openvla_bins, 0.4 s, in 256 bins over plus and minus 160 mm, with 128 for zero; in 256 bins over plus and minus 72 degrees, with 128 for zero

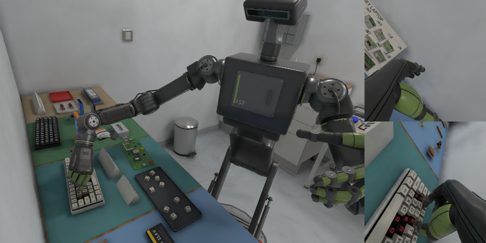R -365 223 775, -44 87 24, 46 45 -77, 19, tips 14 22 124, 16 69 125, 7 44 69, -10 41 61, -22 40 56. L 212 56 361, -97 -2 24, 21 -56 80, 96, tips 15 12 123, 21 -106 124, 4 -106 125, -13 -107 122, -28 -104 102. Base. Camera 633, 8 -88 -46

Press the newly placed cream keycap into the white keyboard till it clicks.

122 120 138 138 123 131 46 128 129 128 128 127 129 128 128 130 128 128 130 128 128 129 128 128 128 128 128 128 255 128 128 128 128 128 128 128 128 128 128 128 128 128 128 128 128 128 128
